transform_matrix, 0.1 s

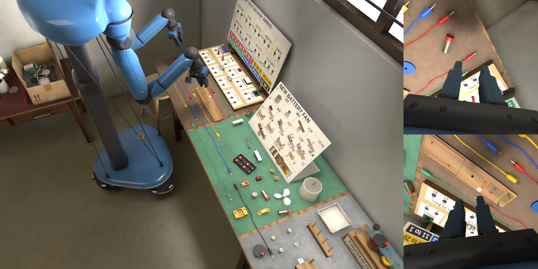R 468 -172 154, 29 -5 -96, -66 72 -24, 21. L 470 237 154, 28 5 -96, 66 72 23, 30. Base. Camera -24 -1325 1339, 23 56 -80, 93 -38 0
right matrix: -0.696 -0.656 0.290 0.468 -0.696 0.717 -0.049 -0.172 -0.176 -0.236 -0.956 0.154; gripper: 0.021
left matrix: -0.697 0.659 0.282 0.470 0.696 0.716 0.049 0.237 -0.170 0.231 -0.958 0.154; gripper: 0.030
base: 0.000 0.000 0.000

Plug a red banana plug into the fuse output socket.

right matrix: -0.697 -0.657 0.288 0.470 -0.695 0.717 -0.047 -0.174 -0.176 -0.233 -0.956 0.153
left matrix: -0.697 0.659 0.281 0.472 0.697 0.715 0.051 0.235 -0.167 0.231 -0.958 0.154
